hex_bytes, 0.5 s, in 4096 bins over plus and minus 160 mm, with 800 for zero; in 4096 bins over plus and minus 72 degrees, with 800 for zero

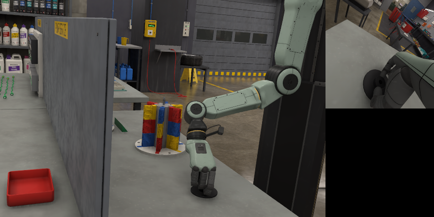R 169 505 1031, 1 100 0, 14 0 -99, 16, tips 23 31 129, 23 79 131, 8 53 78, -13 50 70. Base. Camera 510, 2 23 97, 100 -7 0

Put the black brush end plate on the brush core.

7B56B56077FE801838E368008008008008008008007FF80D80080C802800800800
